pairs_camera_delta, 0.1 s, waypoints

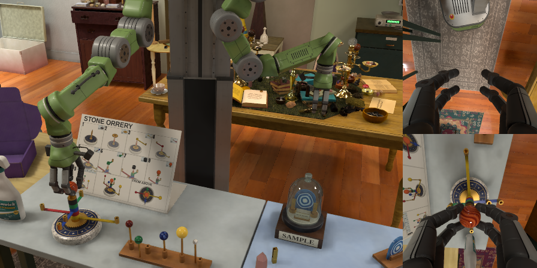R -384 157 1194, 0 89 46, -23 44 -87, 19, tips 19 -17 146, 18 17 145, -18 16 145, -18 -16 145. L 466 -104 1617, 0 89 46, 26 -44 86, 40, tips 18 28 147, 18 -28 147, -18 -28 147, -18 28 146. Base. Camera 847, 0 -89 -46

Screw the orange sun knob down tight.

R: position x=+2 y=+8 z=+5 rotation rx=+0.2 ry=+1.9 rz=+0.7 grip=-15 thumb thumb_x=-1 thumb_y=+33 thumb_z=-18 index index_x=+0 index_y=-44 index_z=-29 middle middle_x=+0 middle_y=-42 middle_z=-28 ring ring_x=+0 ring_y=+41 ring_z=-27 | L: position x=+0 y=+1 z=-2 rotation rx=+0.1 ry=+0.2 rz=+0.3 grip=-1 index index_x=+0 index_y=-1 index_z=-1 middle middle_x=+0 middle_y=-1 middle_z=-1 ring ring_x=+0 ring_y=+0 ring_z=+0 | base forward=+0 left=+0 turn_left=+0.0
